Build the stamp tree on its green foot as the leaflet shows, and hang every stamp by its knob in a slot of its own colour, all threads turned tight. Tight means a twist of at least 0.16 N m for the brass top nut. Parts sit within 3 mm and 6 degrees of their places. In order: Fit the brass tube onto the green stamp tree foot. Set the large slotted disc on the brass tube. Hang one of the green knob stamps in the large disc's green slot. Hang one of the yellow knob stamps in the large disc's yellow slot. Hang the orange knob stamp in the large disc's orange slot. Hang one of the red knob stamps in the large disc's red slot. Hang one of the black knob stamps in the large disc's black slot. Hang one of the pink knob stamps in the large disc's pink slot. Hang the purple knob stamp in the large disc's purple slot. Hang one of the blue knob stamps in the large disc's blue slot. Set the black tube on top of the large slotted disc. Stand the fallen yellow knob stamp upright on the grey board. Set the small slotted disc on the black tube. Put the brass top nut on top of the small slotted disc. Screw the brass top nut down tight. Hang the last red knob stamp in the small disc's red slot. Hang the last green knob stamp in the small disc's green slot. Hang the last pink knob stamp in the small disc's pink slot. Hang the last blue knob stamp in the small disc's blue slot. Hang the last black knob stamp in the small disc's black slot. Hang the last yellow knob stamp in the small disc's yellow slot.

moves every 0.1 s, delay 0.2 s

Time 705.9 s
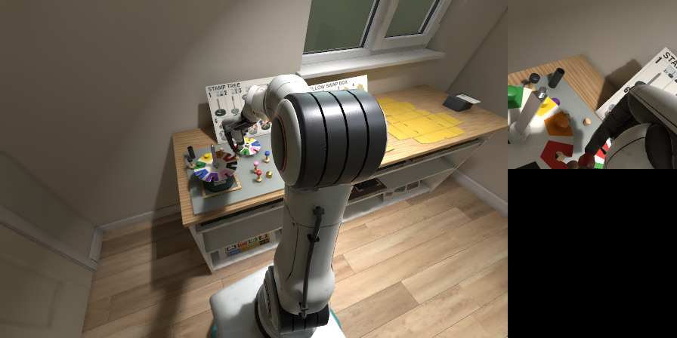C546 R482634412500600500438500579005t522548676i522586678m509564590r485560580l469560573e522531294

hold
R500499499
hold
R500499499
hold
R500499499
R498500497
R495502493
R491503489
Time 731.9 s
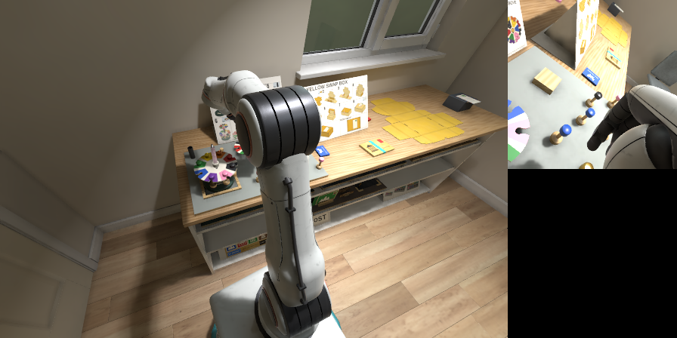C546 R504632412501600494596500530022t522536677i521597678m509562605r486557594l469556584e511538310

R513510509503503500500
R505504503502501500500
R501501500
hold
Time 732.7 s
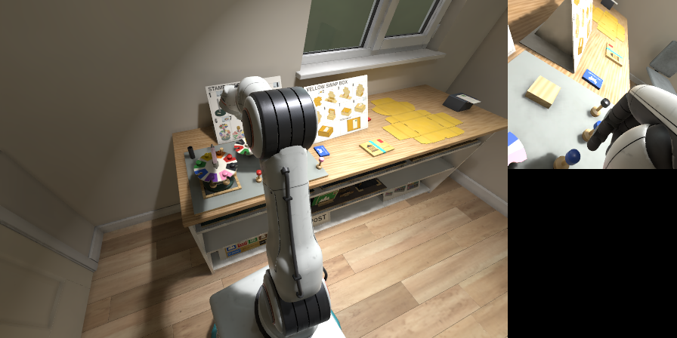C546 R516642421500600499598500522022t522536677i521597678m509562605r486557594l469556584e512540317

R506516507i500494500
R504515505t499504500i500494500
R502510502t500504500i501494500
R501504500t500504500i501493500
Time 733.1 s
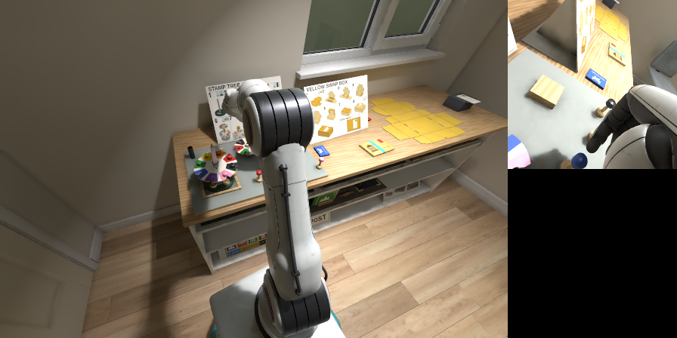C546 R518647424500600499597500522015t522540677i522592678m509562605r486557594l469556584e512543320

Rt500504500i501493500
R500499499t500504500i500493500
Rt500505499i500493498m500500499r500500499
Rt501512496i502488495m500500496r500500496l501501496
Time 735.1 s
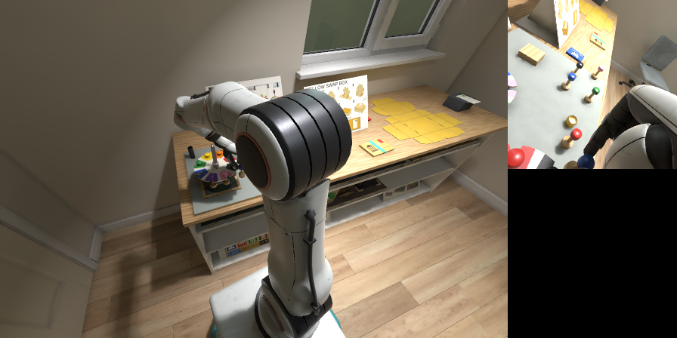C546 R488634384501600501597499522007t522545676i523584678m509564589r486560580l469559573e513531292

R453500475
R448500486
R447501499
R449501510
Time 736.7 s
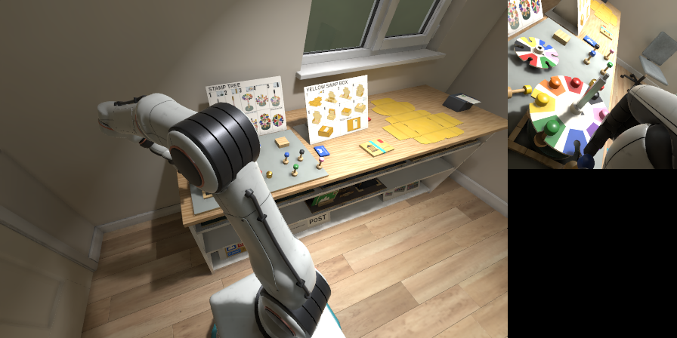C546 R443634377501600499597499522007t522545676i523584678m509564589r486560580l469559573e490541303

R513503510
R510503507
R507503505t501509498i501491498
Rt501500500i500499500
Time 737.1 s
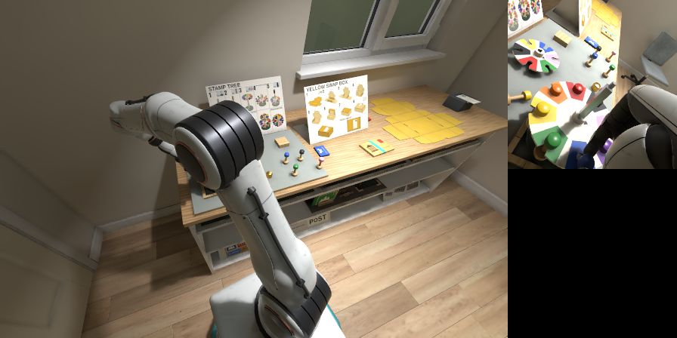C546 R448636382500600499597500522007t522545676i523584678m509564589r486560580l469559573e491541304

Rt500499500i500501500
Rt500498500i500501500
Rt500498500i500502500
Rt500498500i500502500
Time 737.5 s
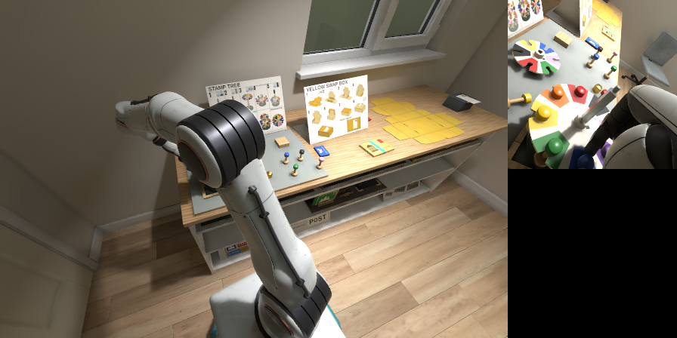C546 R449637383501600499597500522009t522544677i523585679m509564589r486560580l469559573e492541305

Rt500492500i499510499m500499506r500500504l501498503
Rt500494500i499510499r500498505l500498504
Rm499499511r500496506l501497508
Rt499500500i499502500r500498508
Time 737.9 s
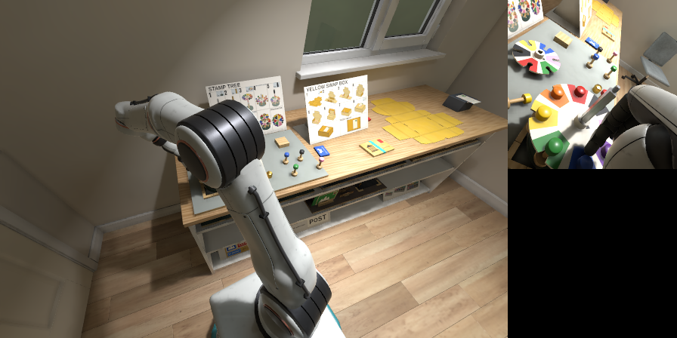C546 R449637383501600499597500522012t522542677i523587679m509564589r486560580l469559573e491541305

R501495499t499499500i499502500m500501506l500500504
R501490499t500499500m500500503r500501505l500500502
R499485499501499500500t500499500m500500503r500500503l500500502
R496483499501498501500m500500503r500500503l501500502
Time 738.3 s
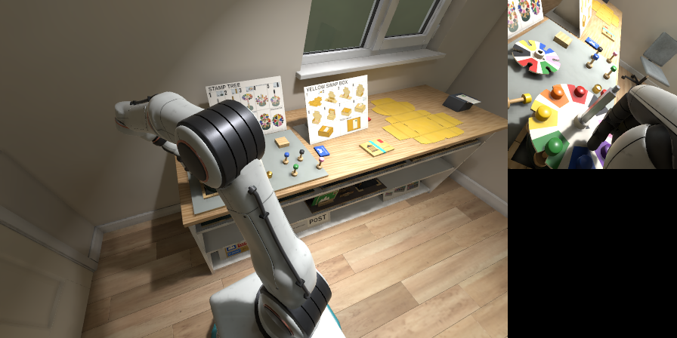C546 R449636383501600499597500522022t521536677i522597678m509562600r486557590l469556581e492541305

R487485498502495502500m500500503l501500502
R479489498503493502500i500499500
R477493501504492502500l501499501
R480497507505491502500
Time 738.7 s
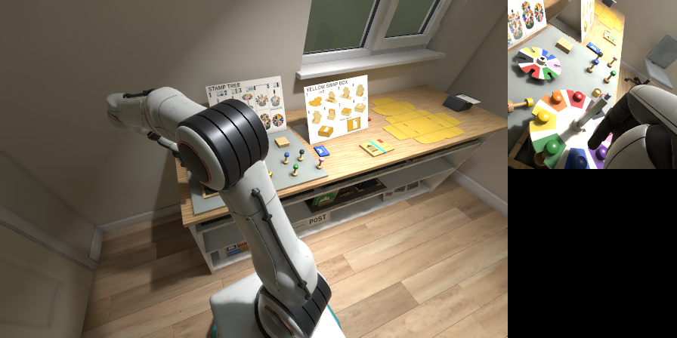C546 R446630383499600501597501526023t521535677i521599678m509562604r486557594l470556584e492540303

R486499521505489503500
R489499535506487504500
R492502544507486505500
R493506546508485505500
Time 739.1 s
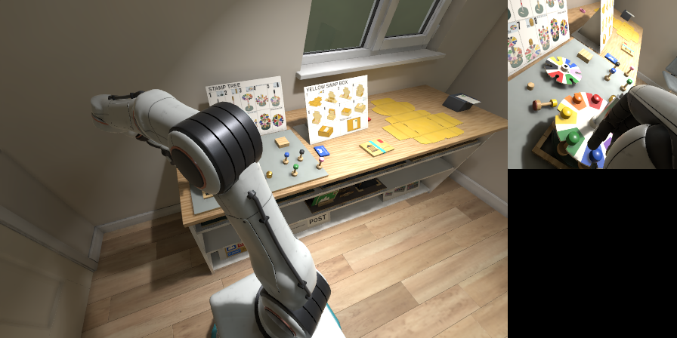C546 R437629387496600507592501540023t521535677i521598678m509562605r486557594l470555585e490541302

R494512546508485505500
R495516545508485505500
R496519540508486505500
R497518533507488505500
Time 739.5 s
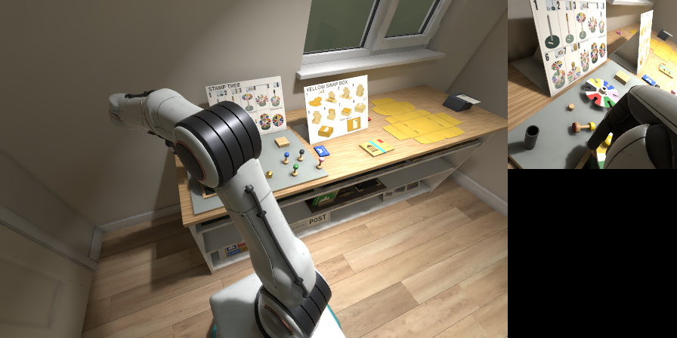C546 R432632407488598514581501559023t521535677i521598678m509562605r486557594l470555585e490542307

R499514524505491504500
R500508515504495503500
R501504508
hold
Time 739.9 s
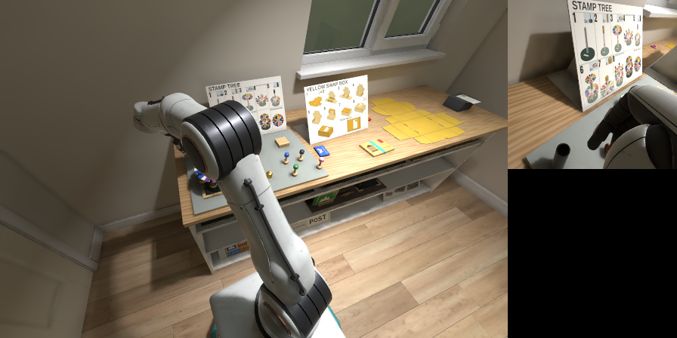C546 R429640422479596518569501573023t521535677i521598678m509562605r486557594l470555585e491544311

R502499500501500500500
hold
R501500500
R499503503
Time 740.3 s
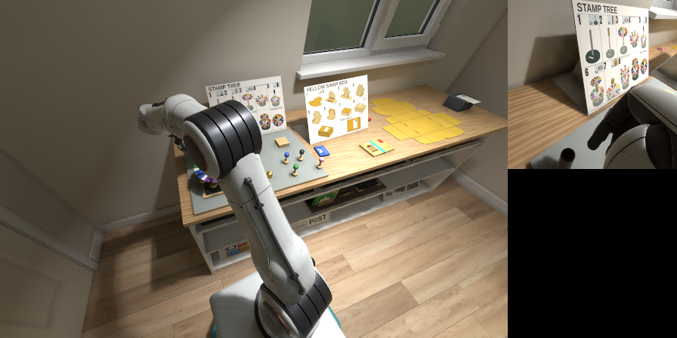C546 R429641424478595520567500574023t521535677i521598678m509562605r486557594l470555585e491544312

R497508507t500501500i500499500
R494515513t500505500i500496500
R492521517
R494520514t500504500i500495500
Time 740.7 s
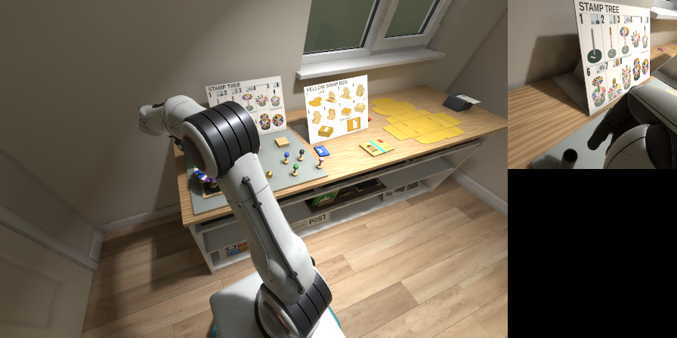C546 R428642425478595520567500574023t521535677i521598678m509562605r486557594l470555585e490546313

R497516508t500504500i500495500
R500508503t500504500i500495500
Rt500504500i500495500
Rt500504500i500495500
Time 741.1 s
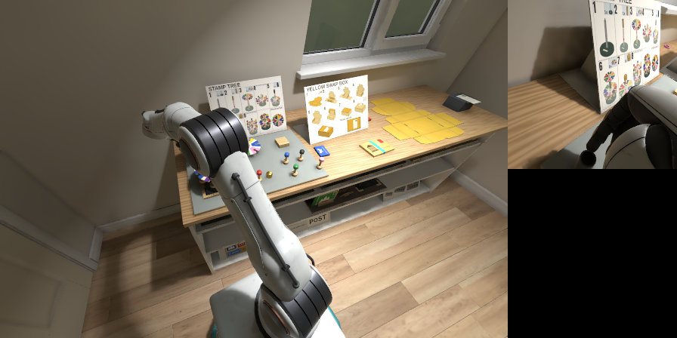C546 R425652431478595520567500574015t521541677i522593678m509562605r486557594l470555585e485552319

Rt500504500i500495500
Rt500501500i500498500
R501495500t500507498i501492498m500500498r500500498l500500498
R501489499t501513496i502486496m500500495r500500496l500500496
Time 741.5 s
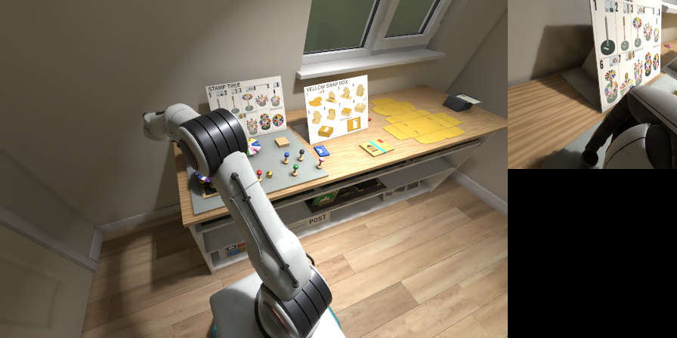C546 R425652431478595520567500574009t522545677i522589678m509562605r486557594l470555585e485552319

R503478498t502517494i503483494r500500496l501500496
R506469495500499500500t502516495m500500495r500500496l501501496
R514465488500497500500t502518495i503483494m500500496r500500496l501501496
R522465480500495500500i502483495m500500496r500500496
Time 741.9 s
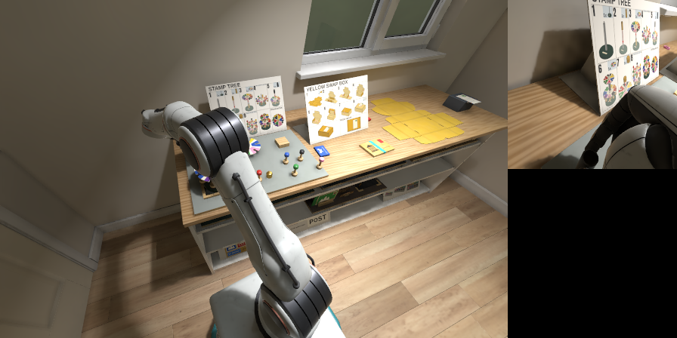C546 R426648431478595521567500574007t521546676i522586678m509562601r486557591l470555581e486551318

R526465477500494500500m500500496r500501496l500501497
R528465476499494500500m500500496r500501496l500501497
R528465475499494500500m500500496r500501496l500501497
R528465475500494500500m500500496r499501496l500501497
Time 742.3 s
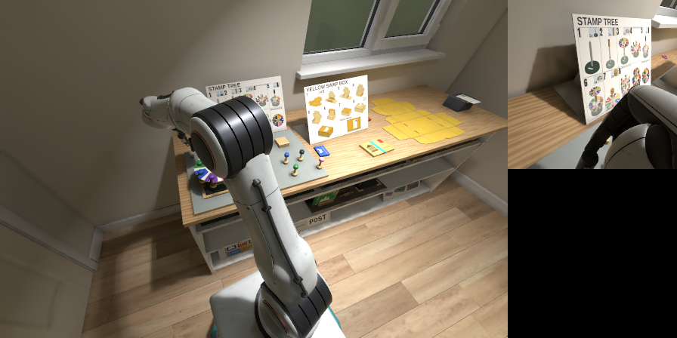C546 R433633424476595520562499578006t521547676i522586678m509562596r486557586l470557577e496540308

R528464475499494500500
R528464475499494499500m500501497r499502498l500501498
R527465476499494499500
R527466476499494500500
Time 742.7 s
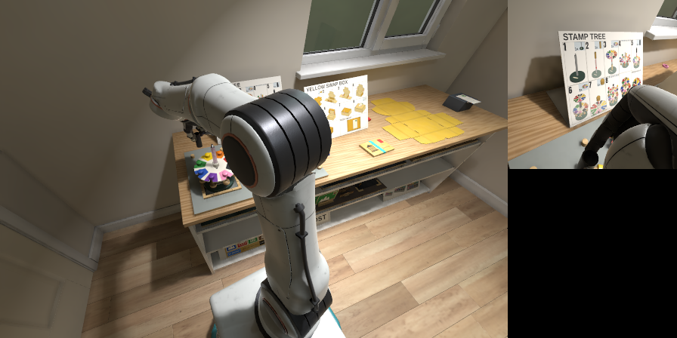C546 R445617413474595517555500584007t521547676i522586678m510563591r486558581l469558573e510532293

R528467475499494500500t503517495r500502499l500501500
R529469474499494500500
R529478473499494500500
R528490475499494499500
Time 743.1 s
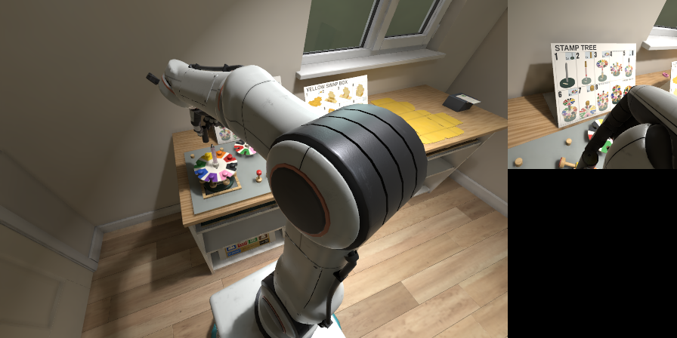C546 R457603403473595515547500588007t521547676i522586678m510563589r486560580l469559572e523529278

R521499482499495499500
R513504490500497499500
R506505495
R502501498499500500500
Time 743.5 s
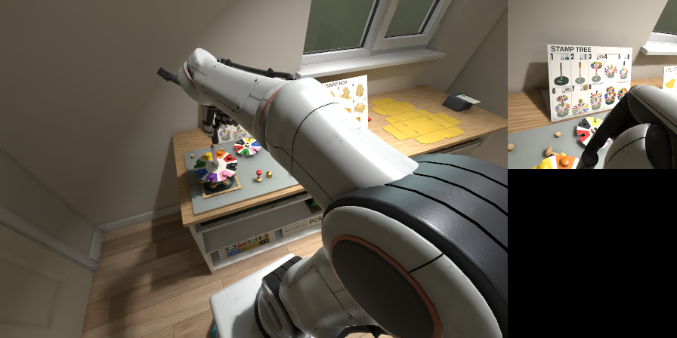C546 R468597393471595512539500592007t521546676i522586678m510563589r486561580l468560572e531530264

hold
hold
R495501502
R490502504
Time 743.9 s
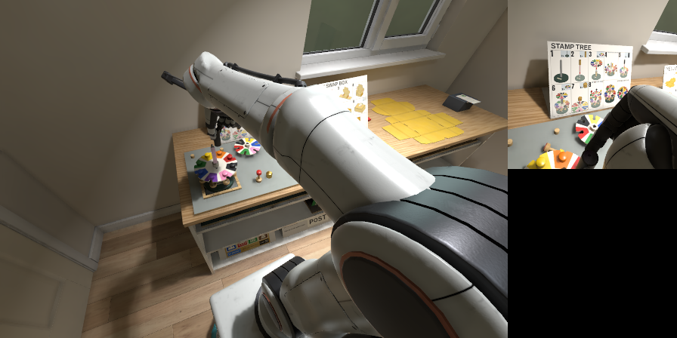C546 R470598391472595511538500593007t521546676i522586678m510563589r486561580l468560572e532530262

R486504506501500500500
R486505506
R490509503
R496511501
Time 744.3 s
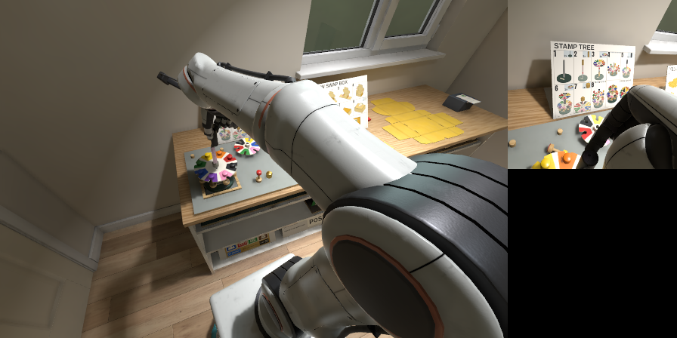C546 R466599393472595512538500593007t521546676i522586678m510563589r486561580l468560572e531530265

R500510500
R501507500
hold
R501501499
